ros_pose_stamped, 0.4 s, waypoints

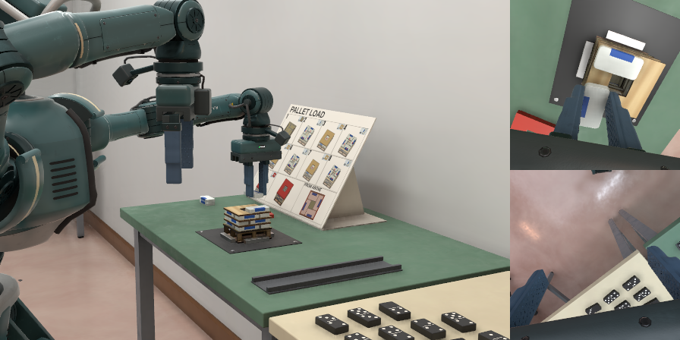R 353 -221 272, 0 0 -100, 0 100 0, 110. L 436 393 107, 0 0 -100, -83 -56 0, 25. Base. Camera 508 -1239 456, -5 98 -18, 100 5 0
right_pose: {position: {x: 0.3535, y: -0.2210, z: 0.2721}, orientation: {x: 0.000, y: 1.000, z: 0.000, w: 0.000}}
right_gripper: {position: 0.1100}
left_pose: {position: {x: 0.4362, y: 0.3931, z: 0.1066}, orientation: {x: 0.884, y: -0.467, z: -0.001, w: 0.001}}
left_gripper: {position: 0.0246}
base: {forward: 0.0000, left: 0.0000, turn_left: 0.000}

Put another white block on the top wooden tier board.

right_pose: {position: {x: 0.3532, y: -0.2208, z: 0.2722}, orientation: {x: 0.000, y: 1.000, z: 0.000, w: 0.000}}
left_pose: {position: {x: 0.4394, y: 0.3863, z: 0.1056}, orientation: {x: 0.863, y: -0.505, z: 0.003, w: -0.001}}
left_gripper: {position: 0.0156}
base: {forward: 0.0002, left: -0.0001, turn_left: 0.000}
